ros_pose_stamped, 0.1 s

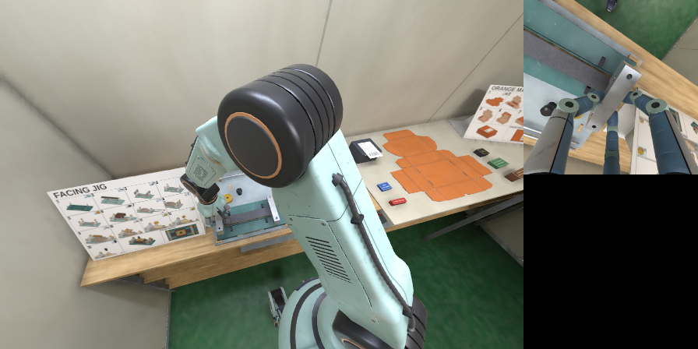R 361 289 102, 1 1 -100, -1 100 1, 30, tips 0 -19 150, 18 15 149, -20 15 149. Base. Camera 44 192 734, 59 -15 -79, -24 -97 0
pose: {position: {x: 0.3611, y: 0.2894, z: 0.1022}, orientation: {x: -0.003, y: 1.000, z: 0.003, w: 0.007}}
gripper: {position: 0.0298}
thumb: {thumb_x: 0.0000, thumb_y: -0.0195, thumb_z: 0.1498}
index: {index_x: 0.0184, index_y: 0.0153, index_z: 0.1490}
middle: {middle_x: -0.0201, middle_y: 0.0153, middle_z: 0.1495}
base: {forward: 0.0000, left: 0.0000, turn_left: 0.000}

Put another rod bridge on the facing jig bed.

pose: {position: {x: 0.3611, y: 0.2893, z: 0.0987}, orientation: {x: -0.003, y: 1.000, z: 0.003, w: 0.007}}
gripper: {position: 0.0149}
thumb: {thumb_x: 0.0000, thumb_y: -0.0044, thumb_z: 0.1437}
index: {index_x: 0.0153, index_y: 0.0058, index_z: 0.1467}
middle: {middle_x: -0.0169, middle_y: 0.0058, middle_z: 0.1473}
base: {forward: -0.0001, left: 0.0001, turn_left: 0.000}
